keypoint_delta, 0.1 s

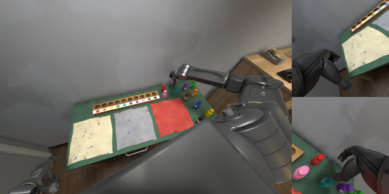R 196 567 540, 7 100 4, -18 -3 98, 44, tips 13 11 105, 20 67 105, 5 67 105, -8 34 56, -17 33 50. L -383 562 5, 0 100 0, 47 0 -88, 81, tips 13 10 103, 18 -89 104, 3 -90 105, -11 -90 102, -24 -88 86. Base. Head -28 55. Camera 1500, 0 82 57, 100 0 0

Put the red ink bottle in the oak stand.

R463493518492498487478502493t500500500i500500500m500500500r500500500l500499499 L500500500500500500500500500 B500500500 E500500
